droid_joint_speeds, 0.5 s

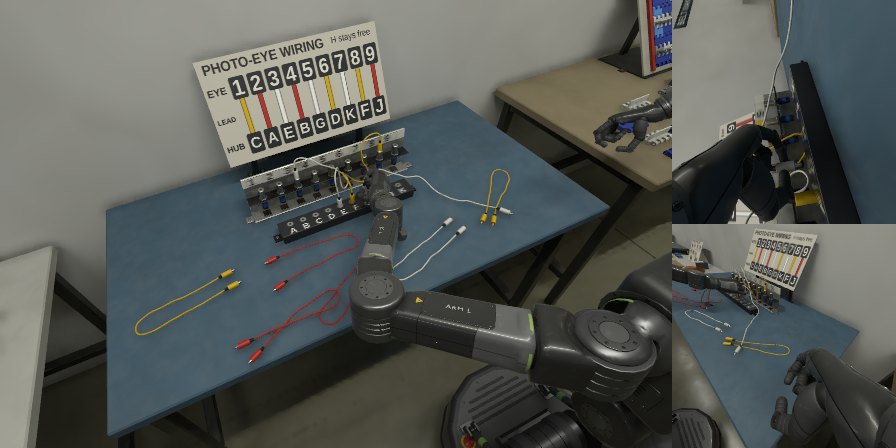R joints 94 83 -78 98 123 -68 -6, 433 -349 162, -22 42 -88, 89 46 0, 9, tips 17 30 107, 18 64 107, 7 44 74, -10 40 66, -21 39 60. L joints 84 49 -96 86 -1 -23 26, 706 265 67, 82 35 -46, -47 87 -18, 1, tips 16 -34 106, 22 -57 108, 7 -45 62, -10 -43 55, -22 -42 51. Torso joints 242. Base. Camera -7 620 785, 63 -23 -74, -40 -91 -6

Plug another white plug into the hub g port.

[0.00, 0.00, 0.00, 0.00, 0.00, 0.00, 0.00, 0.90, 0.000, 0.000, 0.000, 0.000, 0.000, 0.000, 0.000, 0.000, 0.000, 0.000, 0.000, 0.000, 0.000, 0.000, 0.000, -0.14, 0.00, 0.16, -0.08, -0.12, 0.10, 0.12, 1.00, 0.000, 0.000, 0.000, 0.000, 0.000, 0.000, 0.000, 0.000, 0.000, 0.000, 0.000, 0.000, 0.000, 0.000, 0.000, 0.000, 0.000, 0.000, 0.000]
